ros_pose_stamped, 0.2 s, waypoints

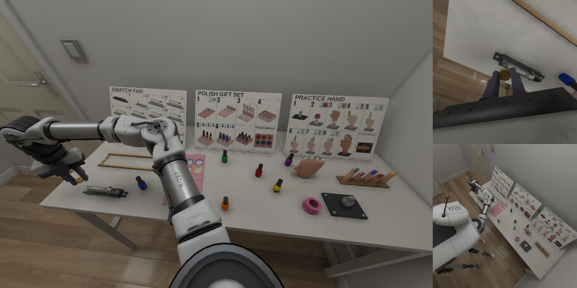R 481 564 89, -1 0 -100, 68 -73 0, 24. Base. Camera 253 13 546, 73 11 -67, 15 -99 0
pose: {position: {x: 0.4810, y: 0.5636, z: 0.0892}, orientation: {x: 0.930, y: 0.367, z: -0.003, w: 0.001}}
gripper: {position: 0.0238}
base: {forward: 0.0000, left: 0.0000, turn_left: 0.000}

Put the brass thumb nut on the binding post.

pose: {position: {x: 0.4818, y: 0.5647, z: 0.0712}, orientation: {x: 0.930, y: 0.367, z: -0.003, w: 0.000}}
gripper: {position: 0.0000}
base: {forward: 0.0000, left: -0.0001, turn_left: 0.000}
